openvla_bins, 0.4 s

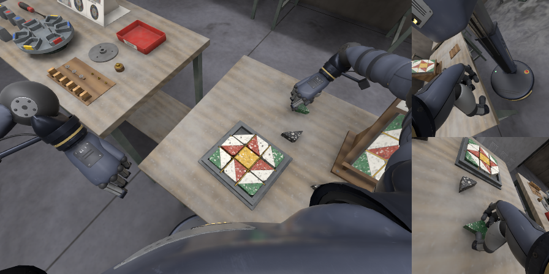R 365 -115 745, 0 48 88, -90 38 -21, 18, tips 16 23 107, 17 70 108, 6 43 74, -10 40 67, -21 39 60. L -215 106 448, 0 48 88, -79 -54 30, 22, tips 16 -21 106, 17 -73 107, 6 -44 74, -10 -40 66, -21 -39 59. Base. Camera 611, 0 -48 -88

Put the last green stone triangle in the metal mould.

128 128 128 128 128 128 7 129 135 125 130 120 124 128 128 125 128 128 124 129 128 124 128 128 128 128 128 128 58 128 128 128 128 128 128 128 128 128 128 128 128 128 128 128 128 128 128
